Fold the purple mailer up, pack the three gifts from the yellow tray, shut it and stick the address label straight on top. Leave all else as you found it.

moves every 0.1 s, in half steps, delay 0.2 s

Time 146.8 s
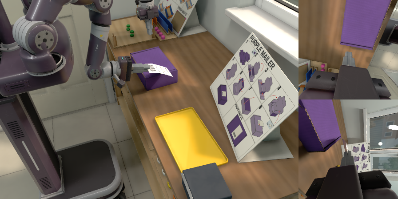C540 R488662497592523532522403509000e449583490 L491659567504599491406500465000e441554555

R481498607
R485498581500498503500
R491498552
R495498524
R498498504499498501500
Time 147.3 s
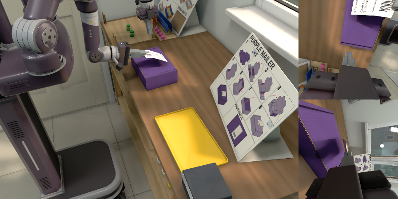C540 R485662523591526532524403509000e432579505 L491659567504599491406500465000e441554555

hold
hold
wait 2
R499500496
R499500493
hold
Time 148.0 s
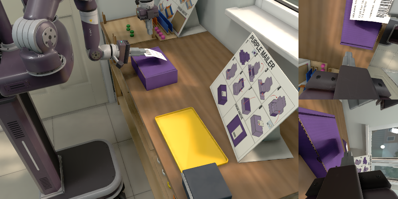C540 R484662526590527533525404509000e431578506 L491659567504599491406500465000e441554555

hold
hold
R497508497498500504500 L505502479
R497518497497500511500 L513508458
R496528496495500515500 L523516433
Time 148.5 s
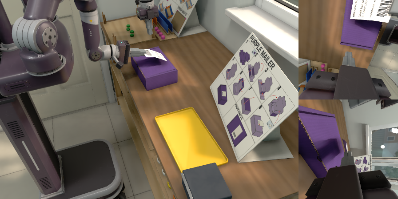C540 R484663526590527533525404510000e431578506 L491659567504599491406500465000e441554555

R495532494494500517500 L529520416
R496532496494500517500 L531522409
R494528497495500513500 L529524411497500500500
R494524497495500510500 L529534416
R496520498497500508500 L526544427
